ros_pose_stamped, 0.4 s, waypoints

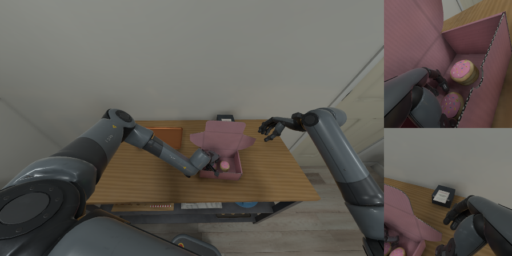R 620 -182 244, -23 42 -88, 96 26 -13, 40, tips 17 19 124, 26 75 125, 6 75 124, -15 75 121. L 522 29 10, 0 1 -100, -94 35 0, 34, tips 17 -13 110, 27 -81 112, 6 -45 63, -14 -43 56. Base. Head 18 45. Camera 128 24 697, 67 21 -71, 30 -95 0
right_pose: {position: {x: 0.6203, y: -0.1822, z: 0.2437}, orientation: {x: -0.601, y: -0.760, z: -0.094, w: 0.227}}
right_gripper: {position: 0.0399}
right_thumb: {thumb_x: 0.0171, thumb_y: 0.0187, thumb_z: 0.1238}
right_index: {index_x: 0.0261, index_y: 0.0751, index_z: 0.1247}
right_middle: {middle_x: 0.0056, middle_y: 0.0751, middle_z: 0.1244}
right_ring: {ring_x: -0.0151, ring_y: 0.0752, ring_z: 0.1212}
left_pose: {position: {x: 0.5216, y: 0.0286, z: 0.0096}, orientation: {x: -0.568, y: 0.823, z: 0.003, w: 0.001}}
left_gripper: {position: 0.0337}
left_thumb: {thumb_x: 0.0172, thumb_y: -0.0126, thumb_z: 0.1101}
left_index: {index_x: 0.0270, index_y: -0.0807, index_z: 0.1123}
left_middle: {middle_x: 0.0056, middle_y: -0.0449, middle_z: 0.0634}
left_ring: {ring_x: -0.0136, ring_y: -0.0430, ring_z: 0.0565}
base: {forward: 0.0000, left: 0.0000, turn_left: 0.000}
head: {pan: 0.306, tilt: 0.785}

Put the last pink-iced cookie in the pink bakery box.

right_pose: {position: {x: 0.6202, y: -0.1821, z: 0.2438}, orientation: {x: -0.601, y: -0.760, z: -0.094, w: 0.227}}
right_gripper: {position: 0.0402}
right_thumb: {thumb_x: 0.0171, thumb_y: 0.0184, thumb_z: 0.1239}
right_index: {index_x: 0.0260, index_y: 0.0756, index_z: 0.1249}
right_middle: {middle_x: 0.0056, middle_y: 0.0748, middle_z: 0.1242}
right_ring: {ring_x: -0.0154, ring_y: 0.0750, ring_z: 0.1212}
left_pose: {position: {x: 0.5198, y: 0.0357, z: 0.0771}, orientation: {x: -0.568, y: 0.823, z: 0.004, w: 0.001}}
left_gripper: {position: 0.0365}
left_thumb: {thumb_x: 0.0171, thumb_y: -0.0100, thumb_z: 0.1136}
left_index: {index_x: 0.0269, index_y: -0.0829, index_z: 0.1150}
left_middle: {middle_x: 0.0056, middle_y: -0.0439, middle_z: 0.0739}
left_ring: {ring_x: -0.0133, ring_y: -0.0403, ring_z: 0.0655}
base: {forward: 0.0000, left: 0.0000, turn_left: 0.001}
